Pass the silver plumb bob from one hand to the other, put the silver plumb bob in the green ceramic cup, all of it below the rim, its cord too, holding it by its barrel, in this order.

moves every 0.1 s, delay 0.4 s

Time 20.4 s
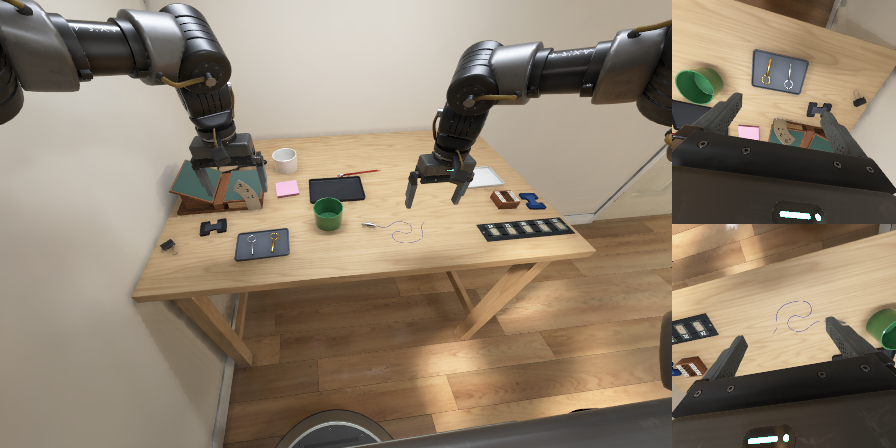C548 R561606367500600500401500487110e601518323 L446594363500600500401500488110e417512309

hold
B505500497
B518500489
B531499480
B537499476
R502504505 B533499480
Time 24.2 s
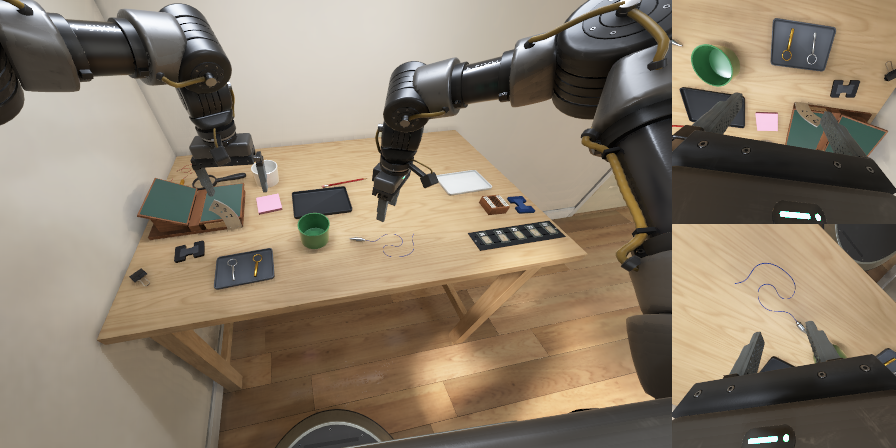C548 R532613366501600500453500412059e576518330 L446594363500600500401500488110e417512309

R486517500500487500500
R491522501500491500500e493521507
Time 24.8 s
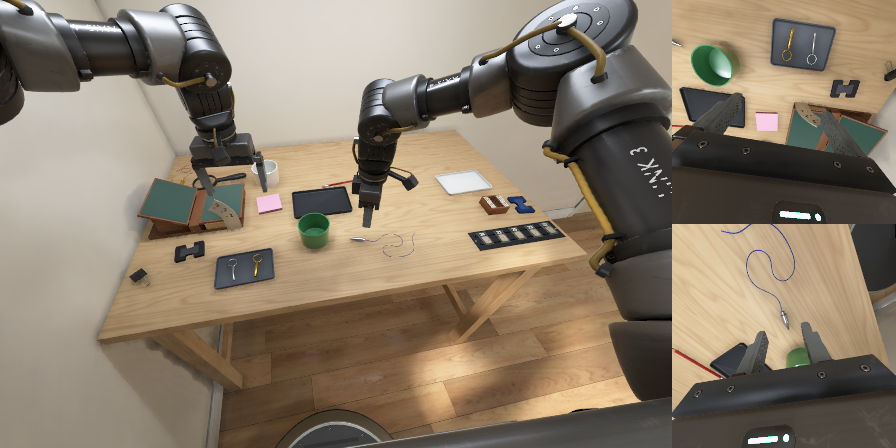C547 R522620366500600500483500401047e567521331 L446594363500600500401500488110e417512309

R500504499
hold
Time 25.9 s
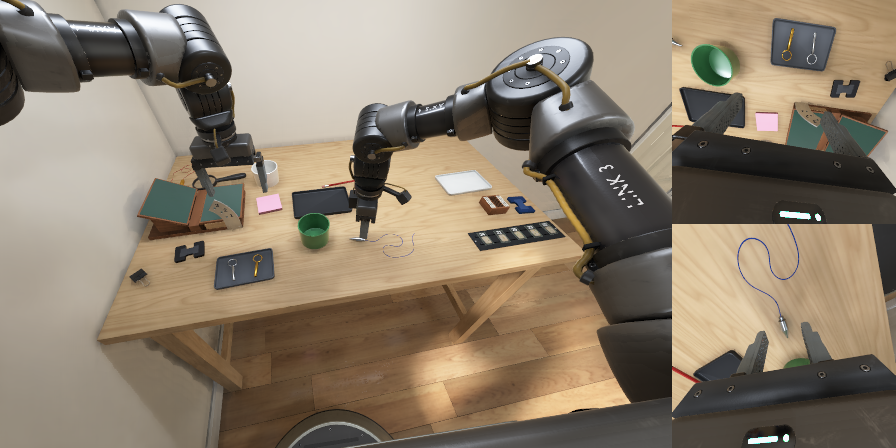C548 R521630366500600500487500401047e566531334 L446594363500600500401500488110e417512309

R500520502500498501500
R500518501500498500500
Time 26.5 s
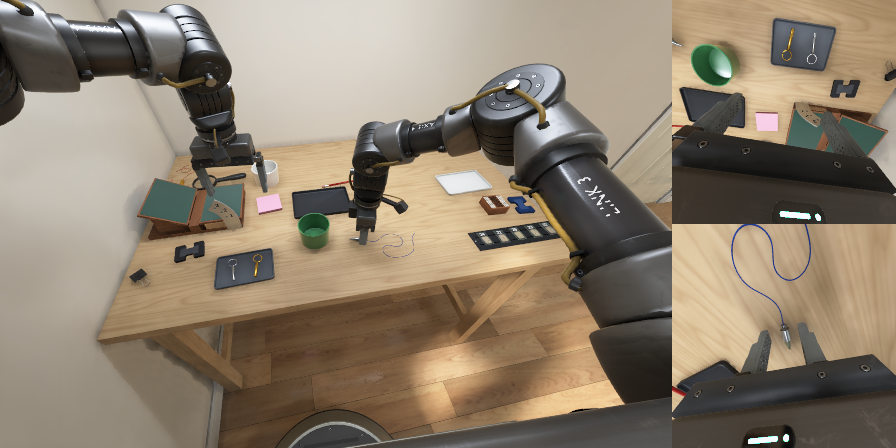C548 R521640367499600499491499400039e565538335 L446594363500600500401500488110e417512309

hold
hold
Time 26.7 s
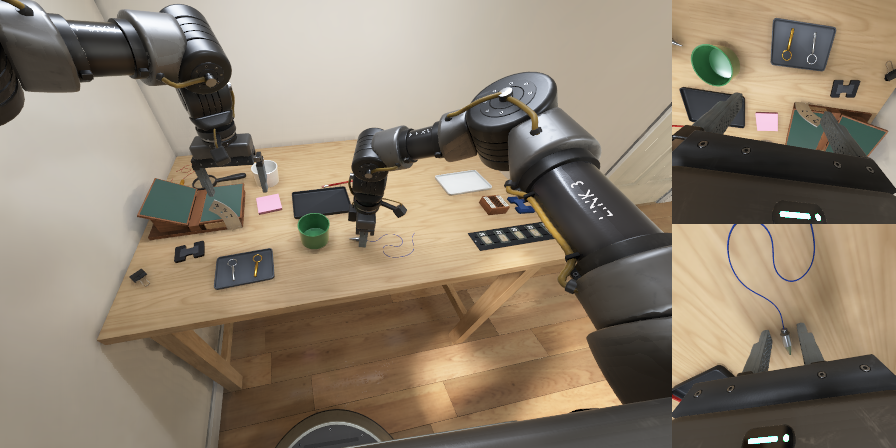C548 R521643367499600500491500400036e564541336 L446594363500600500401500488110e417512309

R500500499500500500464
hold
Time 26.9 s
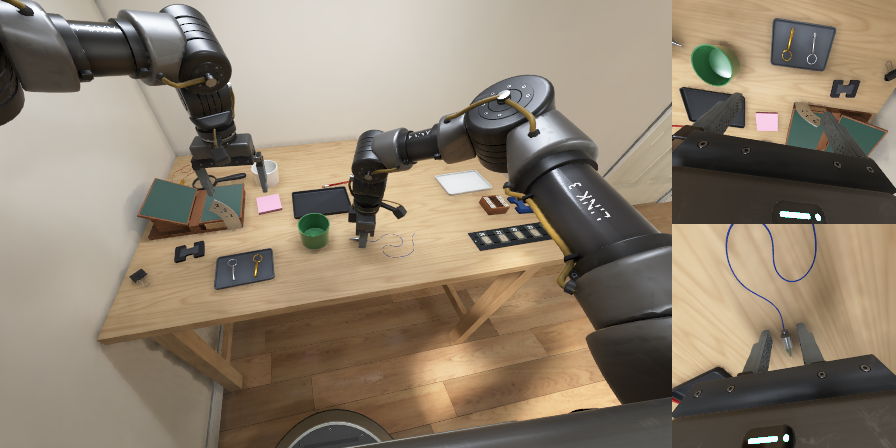C548 R521644367500600500491500400036e564541336 L446594363500600500401500488110e417512309

hold
hold
hold
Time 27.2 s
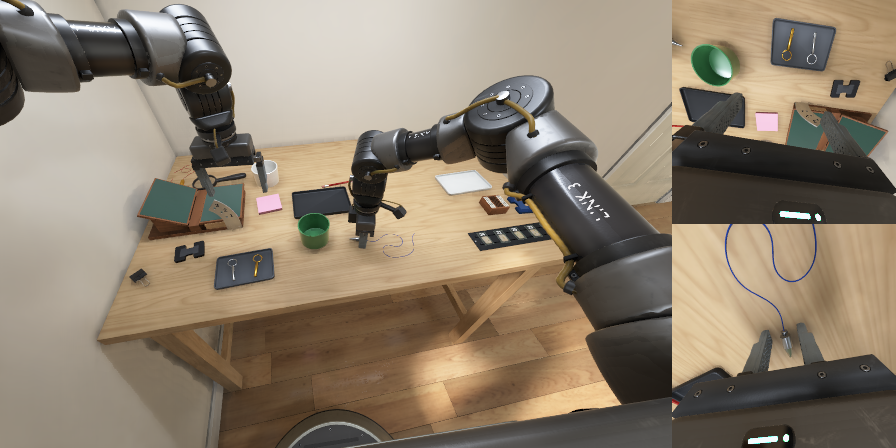C548 R521644367500600500491500400036e564541336 L446594363500600500401500488110e417512309

hold
hold
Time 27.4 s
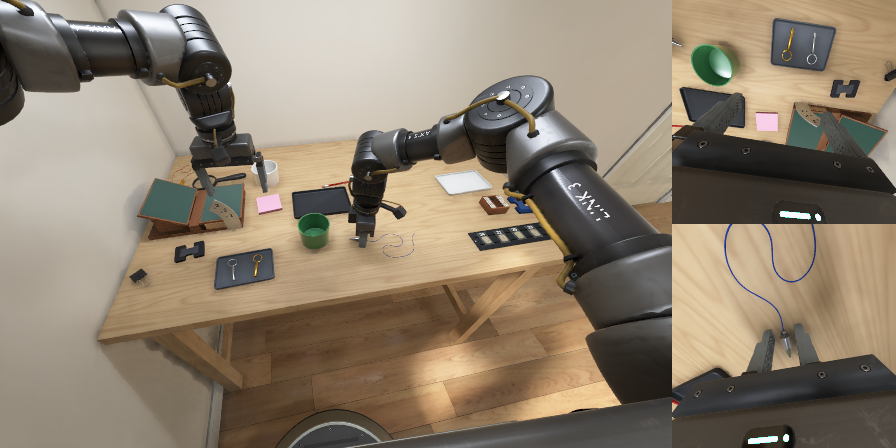C548 R521644367500600500491500400022e564541336 L446594363500600500401500488110e417512309

hold
R500499500
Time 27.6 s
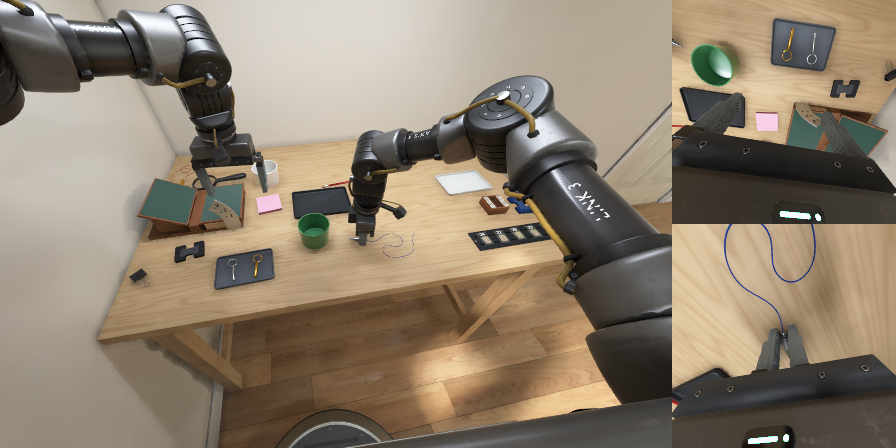C548 R521644367500600500491500400013e564541336 L446594363500600500401500488110e417512309

R500497500 L501498500500500499497
R499491500 L503495501500501496500
R499484500501499500500 L504491501500501493492
R500474500502497501500 L506486501499502490500
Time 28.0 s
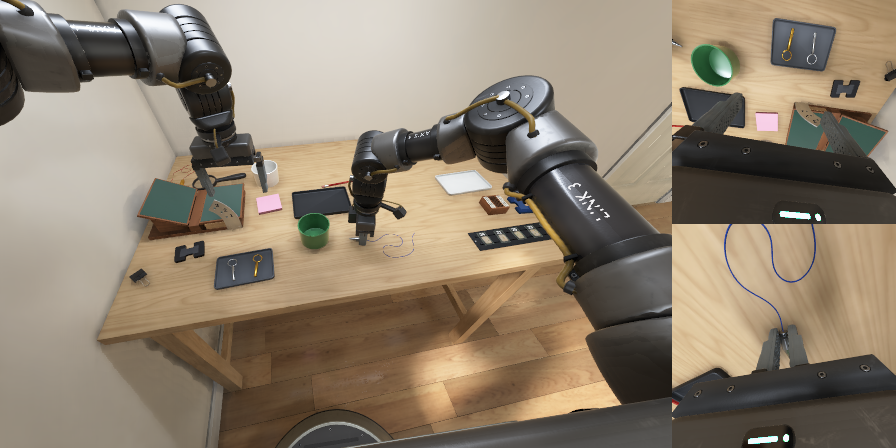C548 R521644367500600500491500400013e564541336 L446594363500600500401500488110e417512309

R500465500502495502500 L509481501499503487493
R499458500503492502500 L511478502499503484500
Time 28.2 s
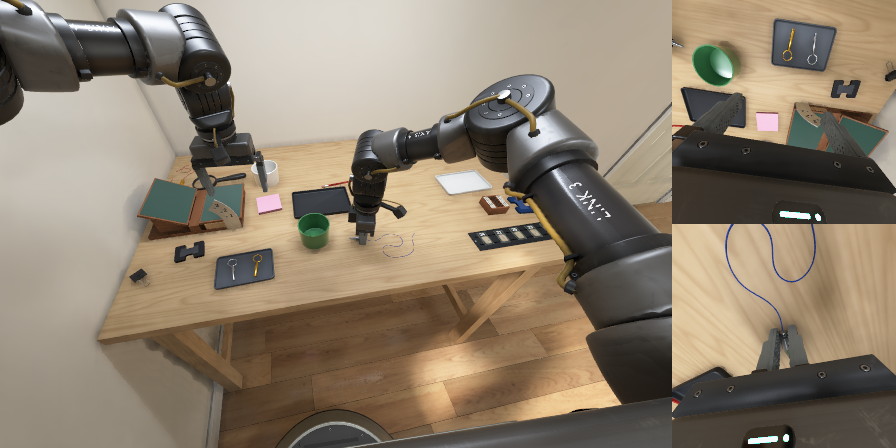C548 R521643367500600500491500400013e564541336 L446594363501600500401501488110e417512309

R497454501504489503500 L512477503499503483493
R496454502504487504500 L511477503499503483500
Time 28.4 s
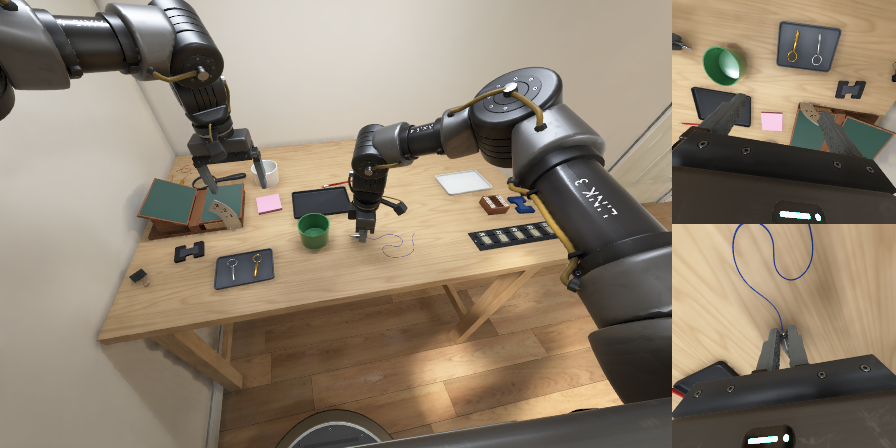C548 R521639367499600501493501400013e565539335 L447592363507600500401507489102e415512308

R494455502505486504500 L511476503499503482494
R492460501506485504500 L512475502498503482500
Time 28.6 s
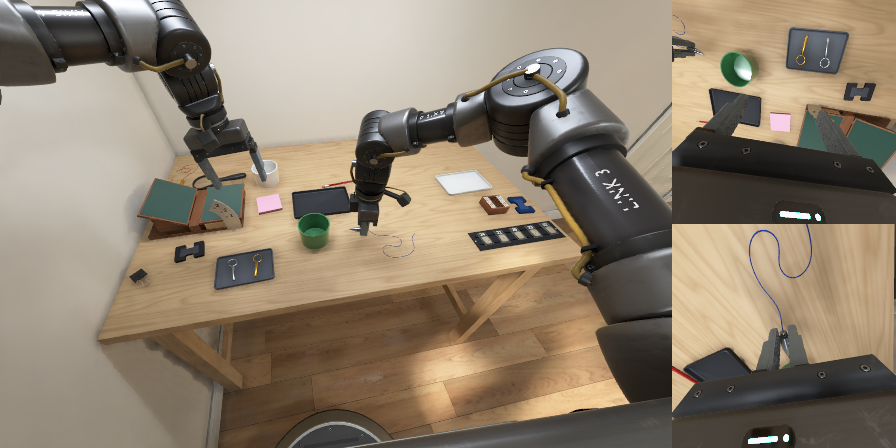C548 R521631367498600503497502400013e567534335 L450587364517598499402517491095e412512307

R490462501506484505500e509474489 L512474502499504482493
R489463502506484505500 L511474503499504482500
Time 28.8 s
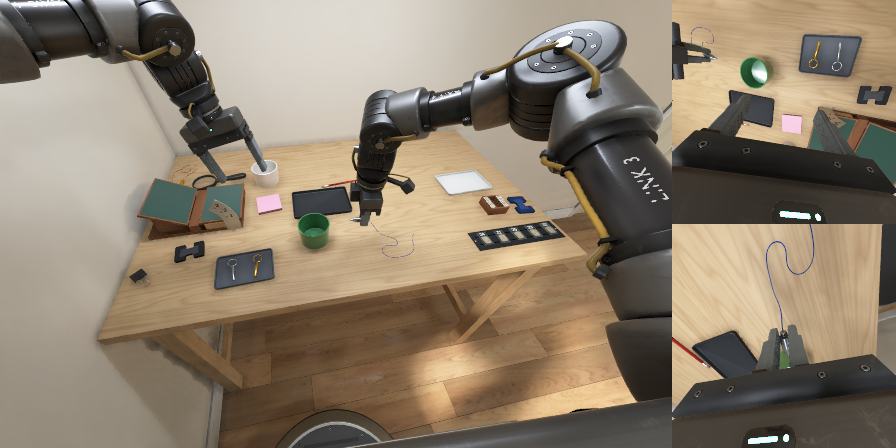C548 R520621368495600506506506400013e570527333 L452582365530595497405530493088e409512306

R488463502506484505500 L511474503499503482494
R488464501506484505500 L511475503499503483500
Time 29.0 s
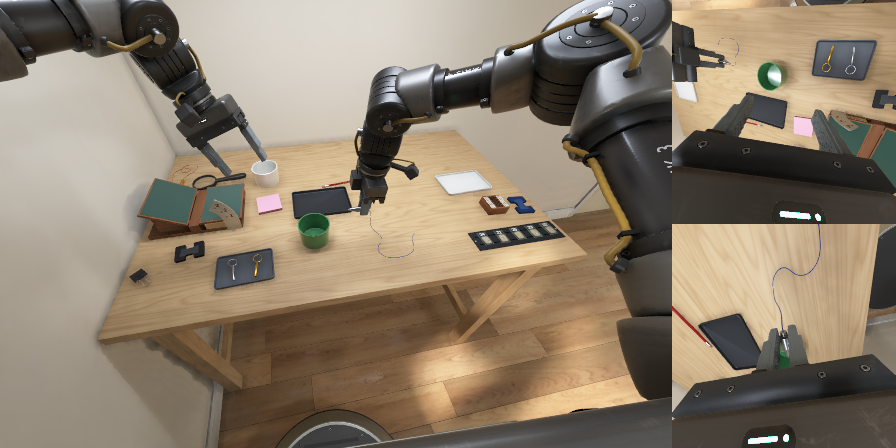C548 R518610368490599510519512403013e574518330 L455576365545589495411545496082e406513306

R488464501507483505500 L511474502499503482493
R488465501507484505500 L511474502499503482500
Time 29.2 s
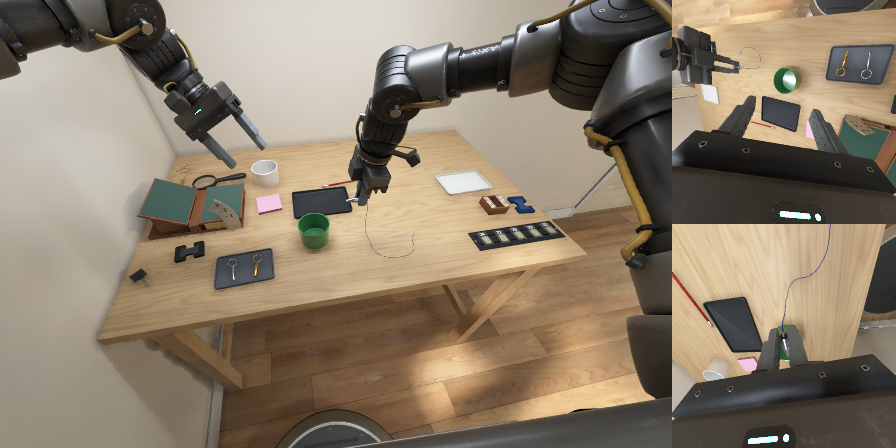C548 R516601369485598513530517406013e576512327 L458570366556582493417556498075e404514305

R488465501506484505500 L510474502499503483494
R488464501506484505500e507484489 L510474503499504483500e498509503
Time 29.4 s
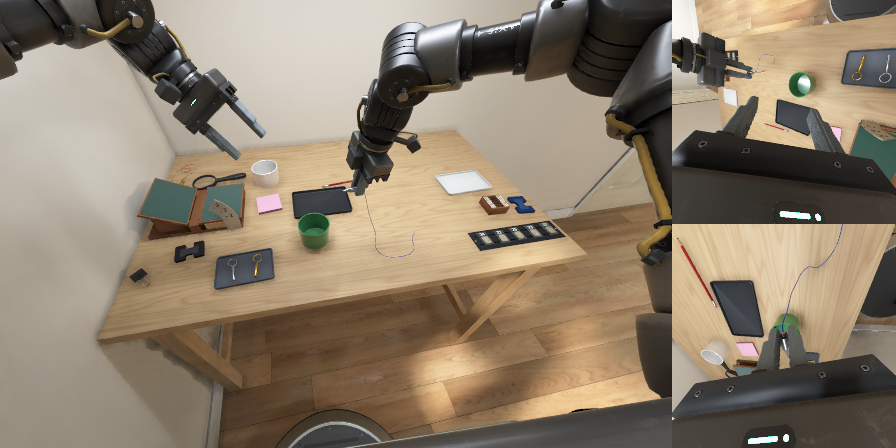C548 R514596369481597515538521410013e577510326 L459566366564576492423564499069e404514306

R489464501506484506500e507484489 L510473503499504482493
R489464501507483505500 L510473502498503482500
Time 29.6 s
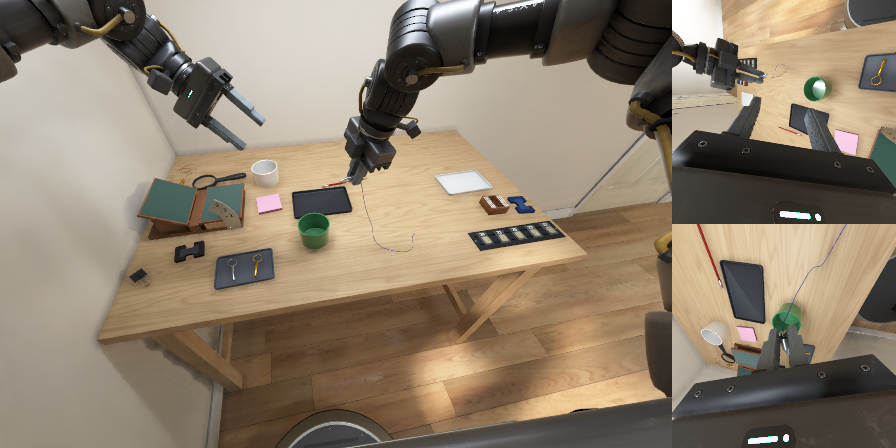C548 R511586369474595518550529419013e580505323 L462559367575565489435576500062e402517306

R488464500507483505500 L510474502498503482495
R488464500506484505500 L511475502499503483500
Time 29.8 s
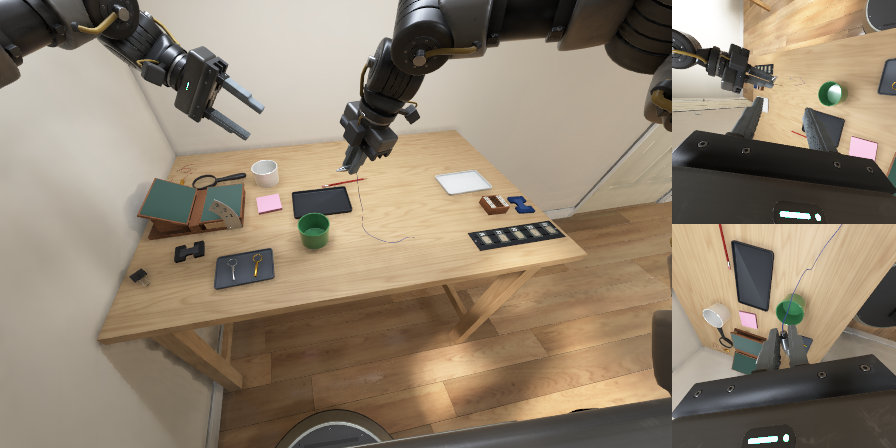C548 R509580369470594518557533424013e581504322 L464554367581558487442581501056e402518306

R488464501506484505500 L513477501499503484497
R488464500506484505500 L518483499499502487500
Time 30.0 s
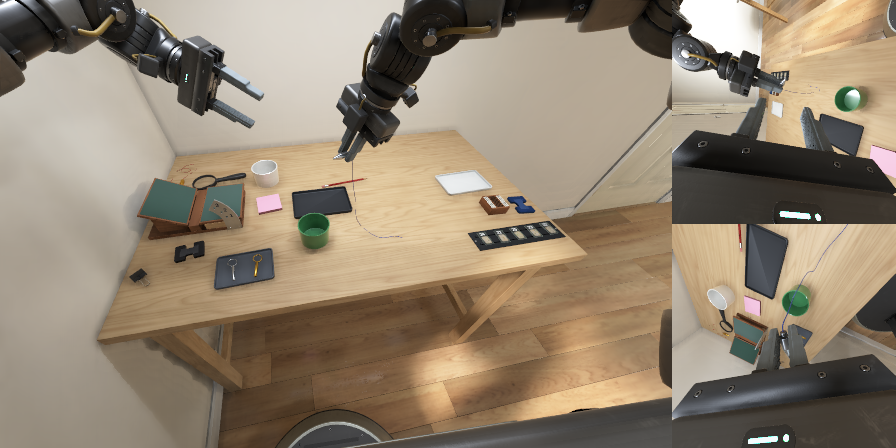C548 R506573369464591518564539434013e582500320 L466549368587546484454589502049e402520307

R489465499506484505500 L523489497499501491500
R490467500506485505500 L527495495500501494500
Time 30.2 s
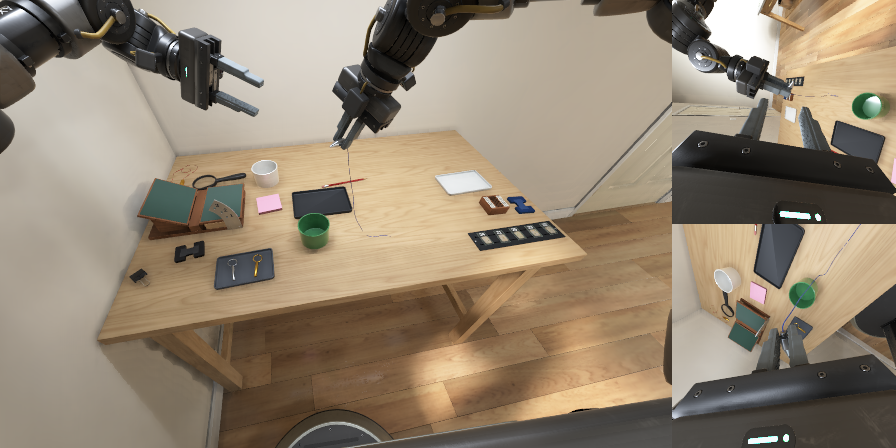C548 R504565369458589518570544444013e583498318 L468543368592534482465594502044e402523308

R491471500506487504500 L528500494
R493478500504490503500 L523503495
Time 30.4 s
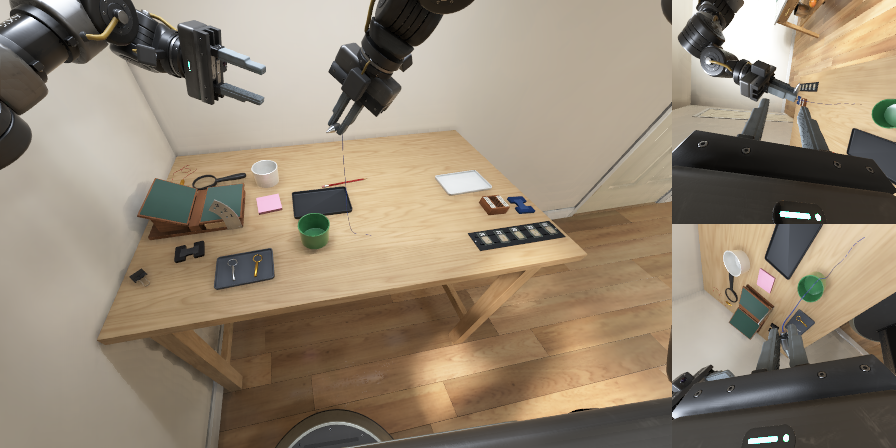C548 R500555369452586516576550458013e584495315 L473538368595522479478597502041e404527310

R495484499502493503500 L516502496
R497491499501496502500 L509502498
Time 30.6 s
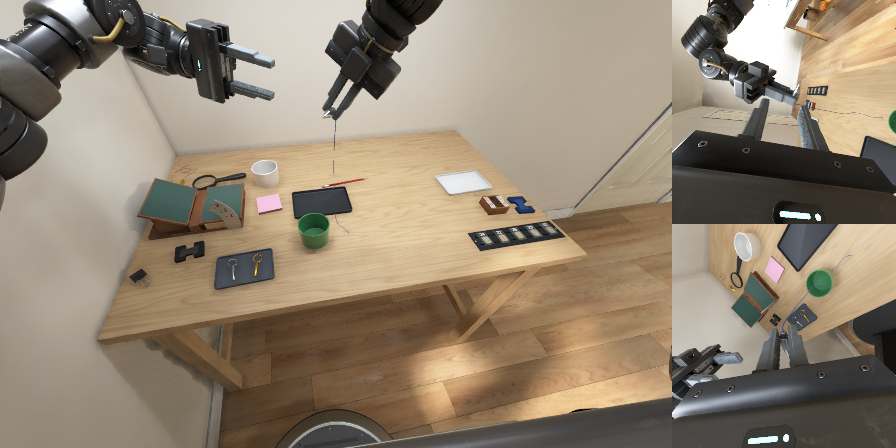C548 R498548369447584514578555470013e584493314 L478536368596518479482598502041e405531312

R499496500 L504501499
hold
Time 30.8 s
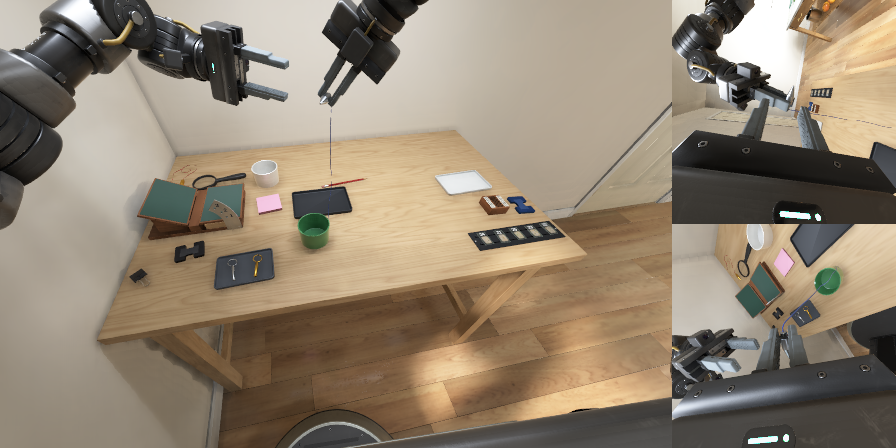C548 R497544369445582513579557476013e583492314 L483537367596517478483598502041e405532312

hold
hold
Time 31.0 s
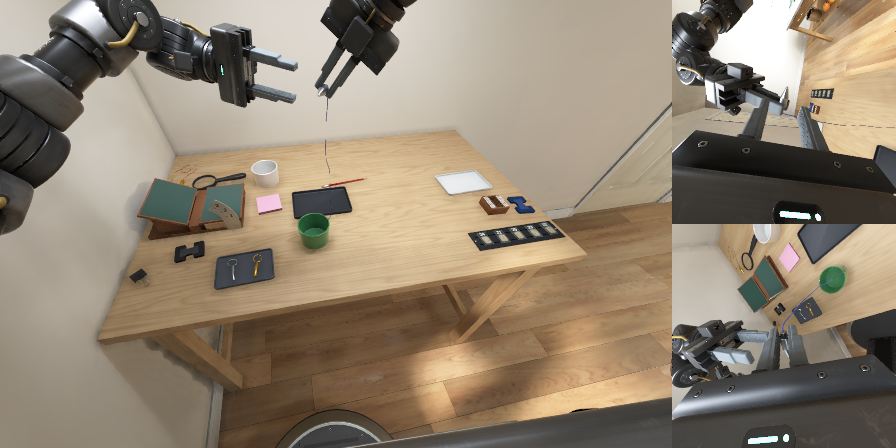C548 R496541369442581511579559481013e583492313 L486538366596517479483598502041e406534313

hold
hold
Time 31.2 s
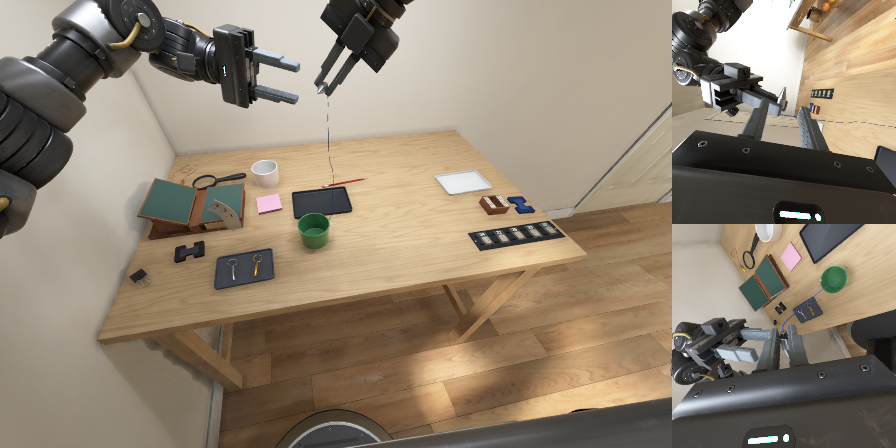C548 R496540369442581511579559481013e583492313 L486538366596517479483598502041e406535313

L503500498
L508501497500500500497
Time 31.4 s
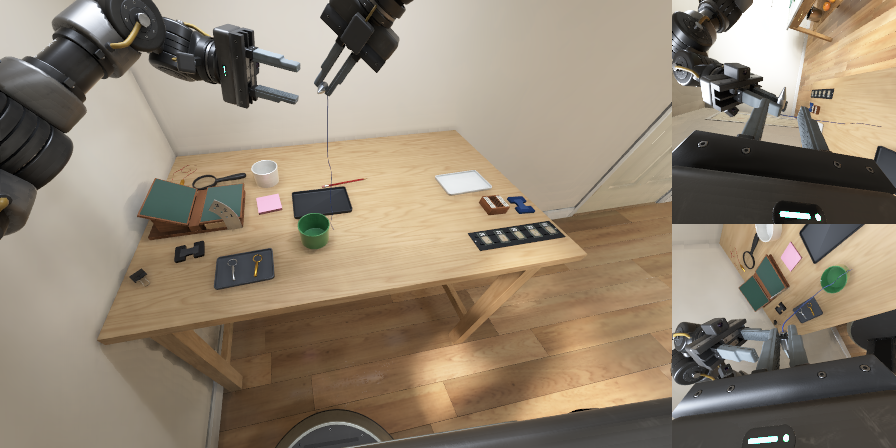C548 R496540369442581511579559481013e583492313 L486538366596517479483598502041e406535313

L513502496
L517502495
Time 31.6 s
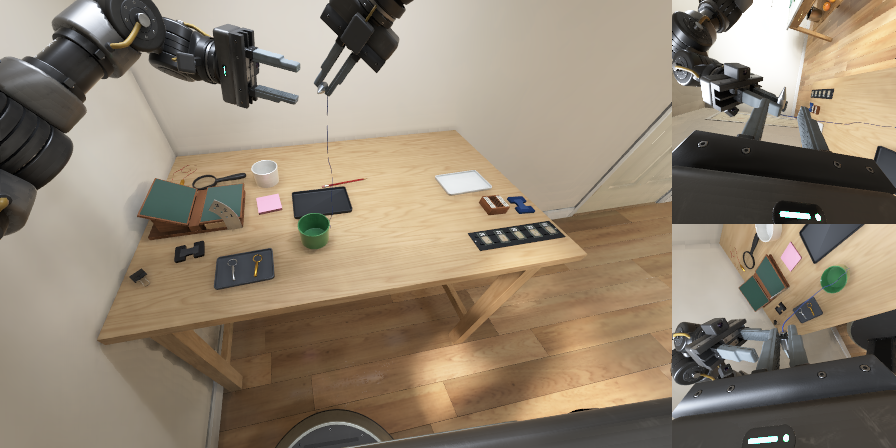C548 R496540369442581511579559481013e583492313 L486538366596517479483598502041e406535313

L519502495
L517502495
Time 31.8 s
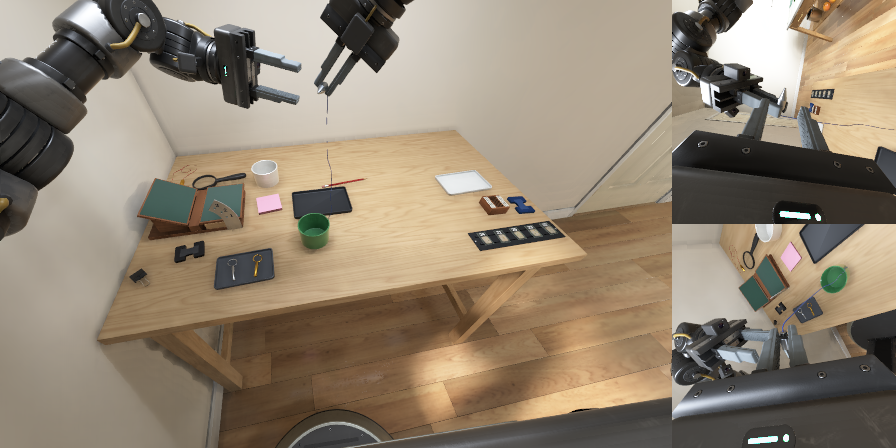C548 R496540369442581511579559481013e583492313 L487538365596517478483598502041e406535313

L511502497499500500500
L506501498
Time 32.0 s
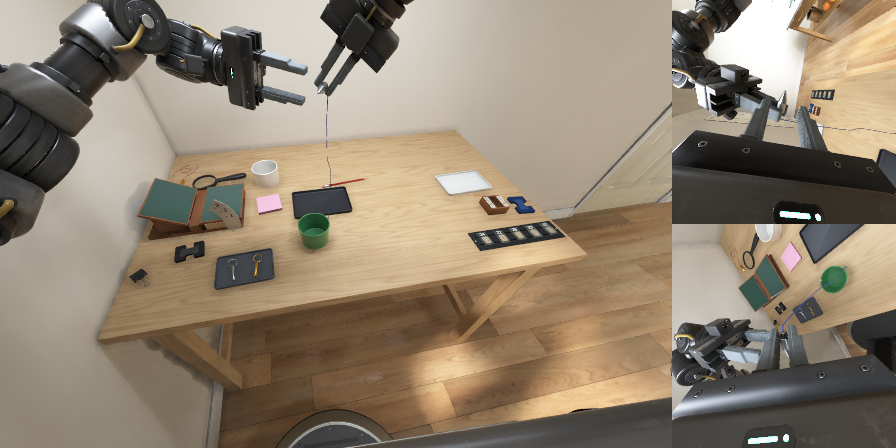C548 R496540369442581511579559481013e583492313 L491538364596517478483598502038e407538314

L503500499500500499497
L501500500500500500497
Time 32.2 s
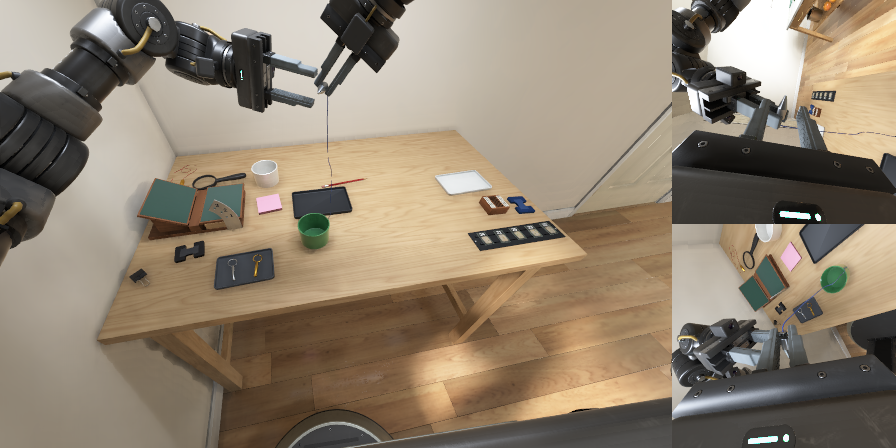C548 R496540369442581511579559481013e583492313 L494539363596517478483598502038e408539314

L500500500500500500500
L500499499500500500465
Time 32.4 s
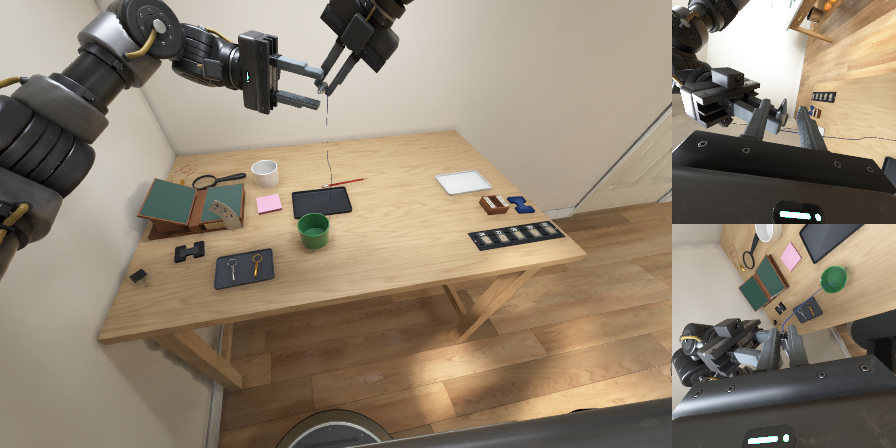C548 R496540369442581511579559481013e582492313 L496539363596517478483598501038e409540315

hold
hold
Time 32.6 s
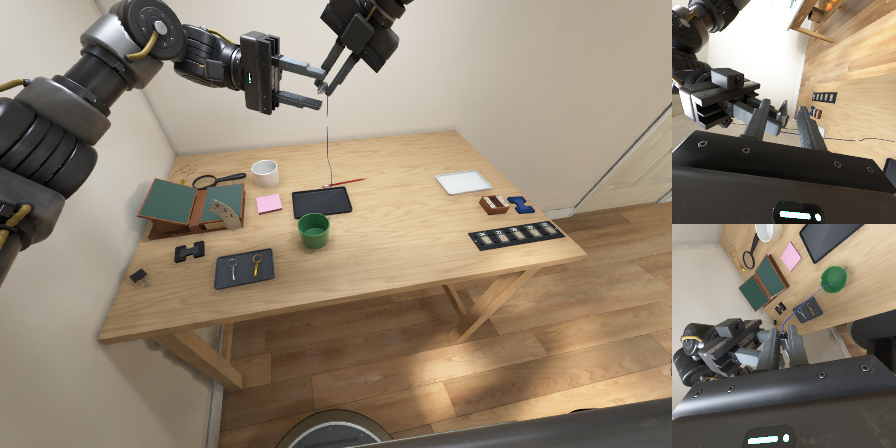C548 R496540369442581511579559481013e583492313 L497539363596517478483599501035e409541315

hold
hold
